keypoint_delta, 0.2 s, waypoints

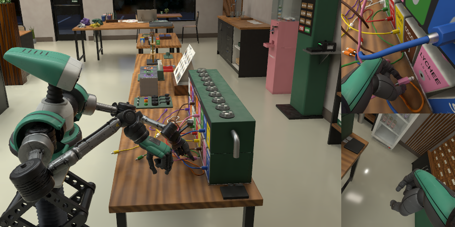R -43 612 1054, 1 100 0, 99 -1 -13, 14, tips 15 27 124, 15 67 125, 7 43 74, -10 40 66, -21 39 59. L 89 819 1532, 51 85 -15, 6 -21 -98, 5, tips 18 -31 124, 16 -57 125, 7 -45 63, -10 -43 56, -22 -42 50. Base. Camera 875, -1 36 93, 100 2 0

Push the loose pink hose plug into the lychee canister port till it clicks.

R500500500t500500500i500500500m500500500r500500500l500500500 L502499500499502504500500495t501488496i502513495m500500501r499500500l500500500 B500500500
